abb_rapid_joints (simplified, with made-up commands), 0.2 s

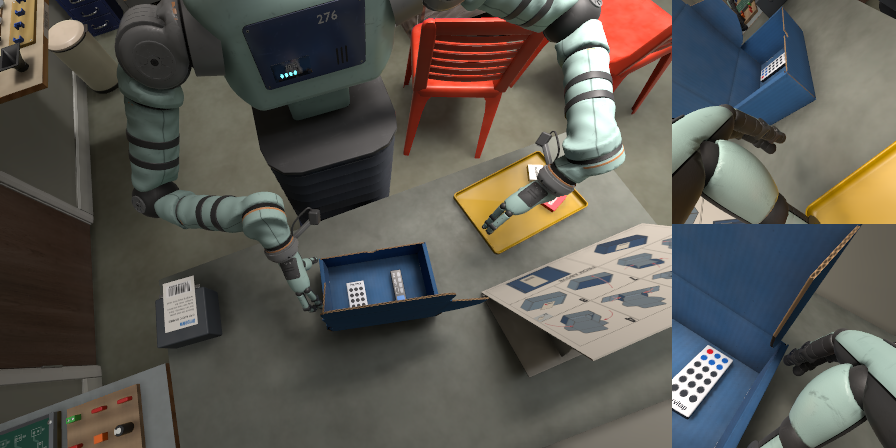R joints 20 36 -42 126 42 -99 104, 390 -113 110, 2 28 -96, 99 -16 -3, 81, tips 13 -11 103, 18 89 104, 3 89 105. L joints 6 64 -15 108 113 -76 -34, 361 318 111, 1 0 -100, -31 95 -1, 81, tips 13 8 104, 18 -87 105, 3 -87 106. Torso joints 329. Base. Camera 555 -33 803, -38 -1 -93, 25 96 -11
T_ROB_R: MoveAbsJ [19.7,36.0,-41.8,126.0,41.6,-98.6,103.8], v10, fine, tool0;
T_ROB_R: g_MoveTo 80.6;
T_ROB_R: Set_thumb [12.6,-10.6,103.2];
T_ROB_R: Set_index [17.9,88.7,104.4];
T_ROB_R: Set_middle [3.0,89.3,105.1];
T_ROB_L: MoveAbsJ [5.9,64.1,-14.7,107.8,112.9,-75.6,-34.4], v10, fine, tool0;
T_ROB_L: g_MoveTo 80.6;
T_ROB_L: Set_thumb [12.6,8.2,103.8];
T_ROB_L: Set_index [17.8,-86.7,105.1];
T_ROB_L: Set_middle [3.1,-86.9,105.5];
Set_torso [329.3];
Set_base [0.0,0.0,0.0];

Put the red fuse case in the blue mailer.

T_ROB_R: MoveAbsJ [19.7,36.0,-41.8,125.9,41.6,-98.7,103.8], v10, fine, tool0;
T_ROB_R: Set_thumb [12.7,-10.8,103.4];
T_ROB_R: Set_middle [3.1,89.5,105.1];
T_ROB_L: MoveAbsJ [0.4,67.0,-9.7,103.5,117.7,-75.2,-40.7], v300, fine, tool0;
T_ROB_L: Set_thumb [12.9,7.7,104.7];
T_ROB_L: Set_index [17.8,-86.9,105.0];
T_ROB_L: Set_middle [3.1,-86.2,105.4];
Set_base [0.1,0.0,0.0];
